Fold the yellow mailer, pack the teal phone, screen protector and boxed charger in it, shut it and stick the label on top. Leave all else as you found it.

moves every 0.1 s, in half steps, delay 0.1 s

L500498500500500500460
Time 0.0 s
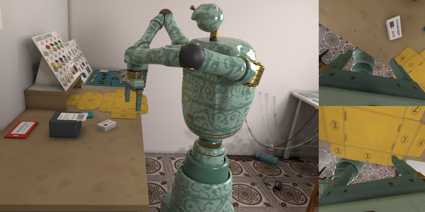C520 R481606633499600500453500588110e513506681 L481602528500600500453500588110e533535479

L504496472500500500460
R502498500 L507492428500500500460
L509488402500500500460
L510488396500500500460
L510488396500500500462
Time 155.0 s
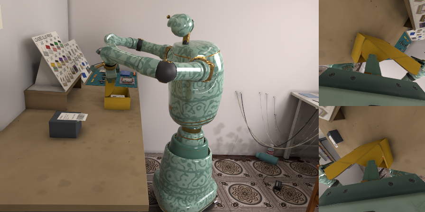C520 R434591653510577437505563577000e472560745 L445591588490577563472437572000e513557516

R504498478 L498498522
R493498481 L489500515
R485498485 L479500508
R485500487 L481500509
R489500489 L487500507
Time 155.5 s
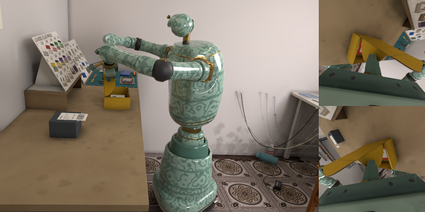C520 R433591647511577437505563577000e469559741 L442591592491577563472437572000e510557520

R495500490 L493500510
R499500488 L495500512
R501502488 L497502510
R501502490 L497502508
L500502506
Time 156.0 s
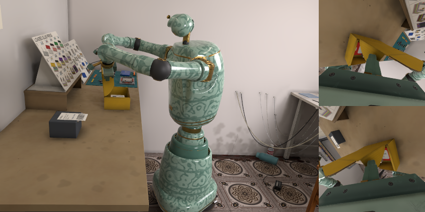C520 R432591645510577437505563577000e468558738 L441590594491577563472437572000e507557522

R502502496
hold
hold
R502500506500500500500 L503500492
R499498516 L506498480
R498498526 L506496470
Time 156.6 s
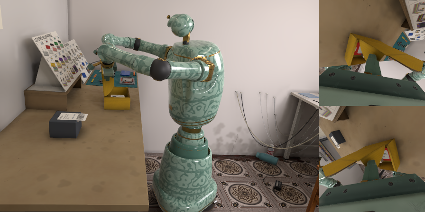C520 R432591645510577436505563577000e468559739 L441590594490577563472437572000e508557521

R498496532 L508494469
R500496522 L508496481
L503498492
hold
hold
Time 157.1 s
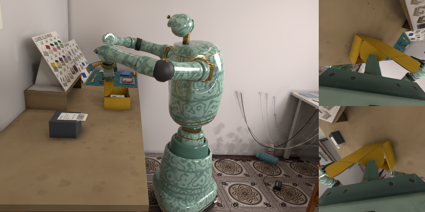C520 R431590651510577436505563577000e470559742 L442590588490577563472437572000e511557519

hold
R494496504 L498496496
R488494503 L492494493
R490496495 L490496501
R495500486 L491498513
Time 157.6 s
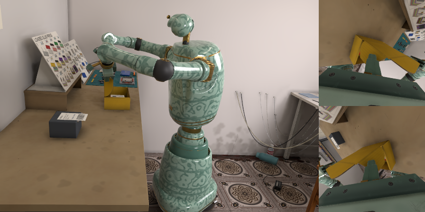C520 R430590651510577437505563577000e470559741 L441589587491577563472437572000e510557519

R500500480 L494500520
R504500478 L496500522
R506500478 L496500522
R506500480 L496502520
R503502482 L499502518
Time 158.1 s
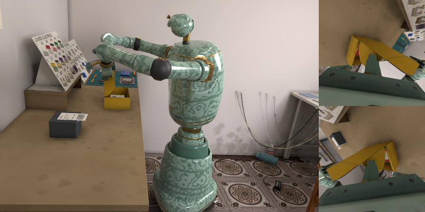C520 R429590646510577437505563577000e467558738 L439589592491577563472437572000e507557522

R503502486 L499502514
R503502488 L499502512
hold
hold
R507502492 L503502510
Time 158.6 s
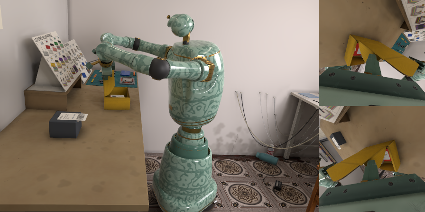C520 R429590644510577437506563578000e467558737 L439589594490577563471437572000e506557523

R511502493 L507502511
R519504493 L515504511
R526504496 L523504512
R532506496 L529506514
R536508497 L533508515
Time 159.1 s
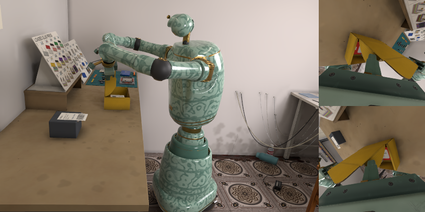C520 R433590645509577437506563577000e468559739 L442589594490577563471437573000e508557521

R540512497 L539512515
R544516497 L541516515
R544522497500496500500e513504517 L541520517
R540522497e511502513 L539522515502504500500e515506487
R526516496 L525516512
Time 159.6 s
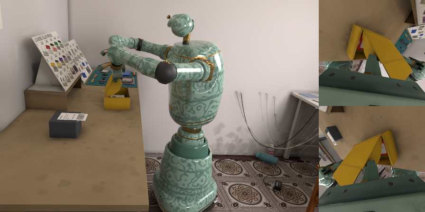C520 R443593647509577437505563578000e472559744 L452593596489577563472437573000e513559516

R511508493
hold
hold
R512512495498494502500 L511512509500504502500
R522520496498490504500 L521520512500508504500
R530530496498490506500 L529530512500510506500
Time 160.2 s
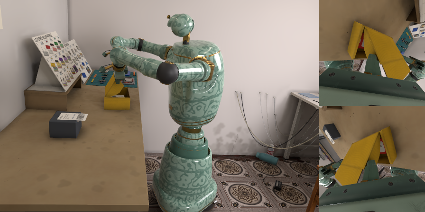C520 R446595647509577437503563578000e473560746 L455594596489577563474437573000e515559514

R532540498497488508500 L533538513501512508500
R532546498497486510500 L533546511501514508500
R530548498497486508500 L527548510499514508500
R524546498498492506500 L523546510500510506500
R520544496498496502500 L519544510
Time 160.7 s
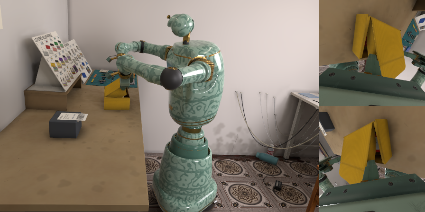C520 R453605648510577437490564576000e477564749 L463604597489577563486436576000e520564511

R514538495 L513538509
R510528497 L510530505
R501510510 L507512490
R490494523 L506492474
R466482525502498502500 L504460472494502500500
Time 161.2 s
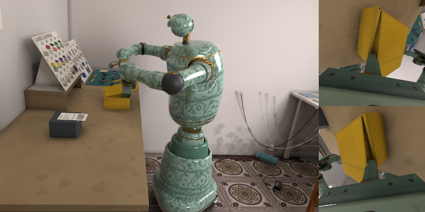C520 R456613650510577437488564576000e479567751 L465612597490577563488436576000e522568510

R444474524506498502500 L502430478488500499500
R433470517504498502500 L505416486486500497500
R429468507502496504500e474482474 L514416495486500499500
R432468503500494506500 L524418506486498501500
R440470501500494506500 L531422516486498501500
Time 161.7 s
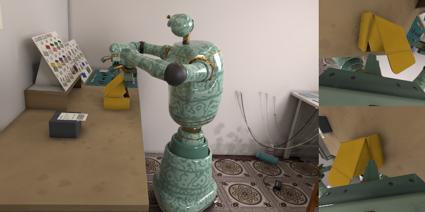C520 R441606655510579439485562577000e476564748 L467594592490583555487444582000e523557509

R464482499500496504500 L535426521486498501500e499442512
R488494499 L533434521488498503500e499446514
L521460514494498502500e499468512
L508488505498500500500
hold
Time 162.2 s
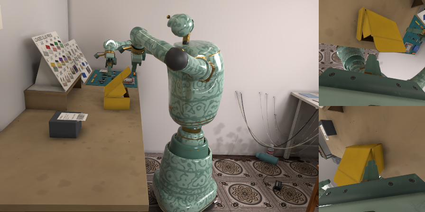C520 R432602655510579439480562576000e472563745 L475577596487588545486453587000e523543513

hold
R484508469500494504540 L496498530
R471518436499488508540 L491498562498500500500
R470526423499484510540 L487500571
R480524422497482512540 L489498571498498500500
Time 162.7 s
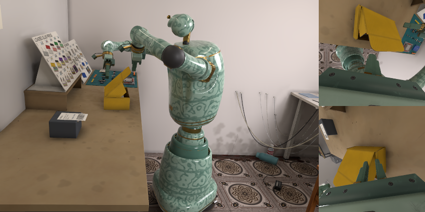C520 R429604648510579440475561575036e467563739 L474577602488589544486454588000e518541517

R502520420497480516540e470504446 L493496572498498500500
R520518423497478518527 L493498572498500500500
R527514430494476520500 L491500571498500500500
R529512438495478518500 L489498571498500502500
R530516450497480516500 L489498571498500502500
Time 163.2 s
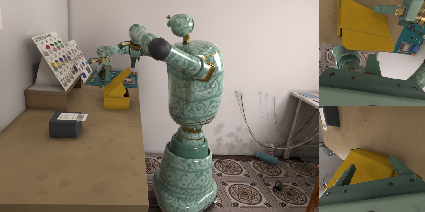C520 R429609627511579440452558566100e459565723 L471577622488590542485457589000e504537533

R529522462497482514500 L495504566
R522526480497490508500 L511536543
R512528495 L527570518
R508528499 L534588505500500500500
R504528500 L532592502e490534493
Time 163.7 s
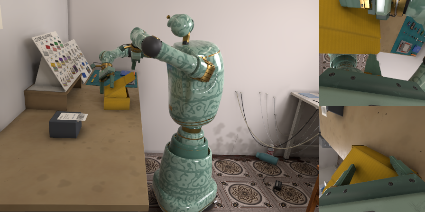C520 R435616618511579439439554558101e457569719 L472585636488591541485458590000e497538544

R502524500 L528594504e488540495
R500518500 L522592504e486546501
R500514500 L514586501
L510574499
L506570498
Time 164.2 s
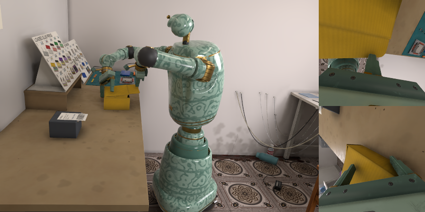C520 R436621618512578439439554558100e457571718 L478610637488591541485458590000e493550544

R500496502 L504568498
R500496502 L500564498
L500560500
R500498500 L498540500
R502492500 L496512498
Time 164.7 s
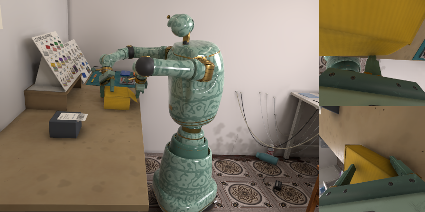C520 R435621618511579439439554558101e457571718 L479628637488591541485458589000e491561545

R502484500 L492486497
R502478500 L482464497
R504476500 L478450496
R508474501 L478444496
R508476499 L480446496
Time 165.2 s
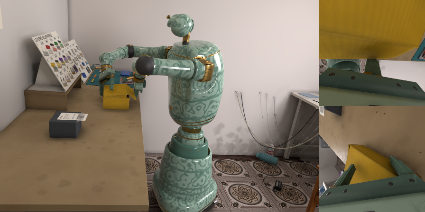C520 R435617618511579439438553558102e457569719 L477624637488591540485458590000e492558544

R506480498 L482454497
R504486500 L482464499
L486474499
R504494500 L492484499
hold
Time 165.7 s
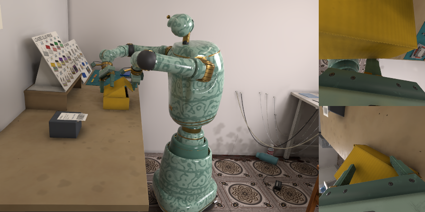C520 R435613618511579439438553558101e457567719 L473614636488591540485458590000e493552544

hold
R504498500
L496498500
L484496497
L472496494
L468498494
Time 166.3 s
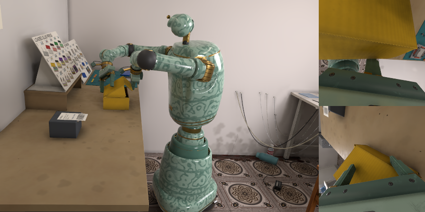C520 R435613618511579439438553558101e457567719 L471613636488591540485458590000e493552544

R504500500 L468498494
R504510500502500500500 L478496496
R506522500 L490494497
R506532500 L494494498
R506534500 L500494500
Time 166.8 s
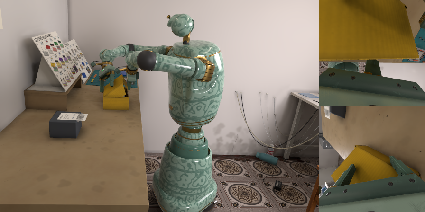C520 R435613618510578438439554558101e457568719 L466613635488591540485458590000e493553544

R508530503 L506490500
R508530503 L506488500
R508526501 L502488498
R508520501 L498492498
hold
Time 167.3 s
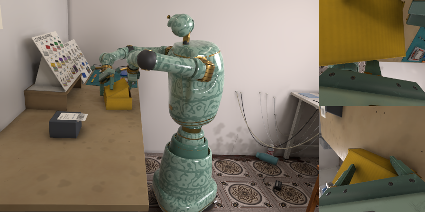C520 R435618618511577438440555558101e457571719 L467612635488591540485458589000e493552544

hold
L492496499500490500500
L488496499500484502500
L484498497500488502500
L482500495
